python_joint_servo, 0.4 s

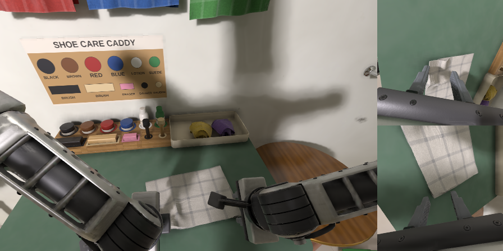R joints 72 56 -105 143 -149 84 10, 335 -179 834, 48 -3 -87, 87 -8 49, 44. L joints 106 6 -129 129 -129 68 40, 340 32 832, 48 -4 -88, 87 -8 48, 44. Torso joints 378. Base. Head -10 37. Camera 126 -15 1265, 79 -14 -60, -17 -98 0
right.servo_j([1.264, 0.971, -1.831, 2.501, -2.600, 1.472, 0.173])
right.gripper.move(0.044)
left.servo_j([1.843, 0.109, -2.258, 2.249, -2.258, 1.179, 0.704])
left.gripper.move(0.044)
torso.move(0.378)
base.move(0.000, 0.000, 0.000)
head.move(-0.174, 0.646)

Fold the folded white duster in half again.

right.servo_j([1.313, 0.960, -1.703, 2.445, -2.380, 1.519, 0.278])
left.servo_j([1.944, 0.122, -2.222, 2.238, -2.123, 1.058, 0.428])
